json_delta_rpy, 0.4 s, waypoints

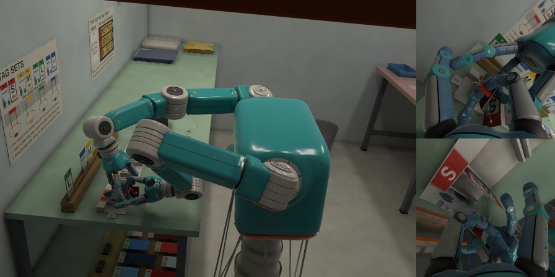R 462 54 75, -40 3 -91, -91 -3 40, 0, tips 0 -5 110, 81 0 119, 0 5 112, -81 0 119. L 471 80 72, 98 1 -20, 20 -4 98, 0, tips 0 7 109, 76 0 122, 0 -7 110, -75 0 122. Base. Camera 224 1045 788, 0 -89 -46, -100 -4 8

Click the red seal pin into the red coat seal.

{"right": {"position": {"x": 1.6, "y": -3.0, "z": 5.4}, "rotation": {"roll": 6.8, "pitch": 0.3, "yaw": -7.0}, "thumb": {"thumb_x": 0.0, "thumb_y": -0.1, "thumb_z": -1.0}, "index": {"index_x": 4.8, "index_y": 0.0, "index_z": -3.0}, "middle": {"middle_x": 0.0, "middle_y": -2.0, "middle_z": -3.0}, "ring": {"ring_x": -4.5, "ring_y": 0.0, "ring_z": -2.7}}, "left": {"thumb": {"thumb_x": 0.0, "thumb_y": -13.9, "thumb_z": -13.2}, "index": {"index_x": -0.4, "index_y": 0.0, "index_z": 0.2}, "middle": {"middle_x": 0.0, "middle_y": 22.1, "middle_z": -21.5}, "ring": {"ring_x": -0.1, "ring_y": 0.0, "ring_z": -0.1}}, "base": {"forward": -0.1, "left": 0.0, "turn_left": 0.0}}
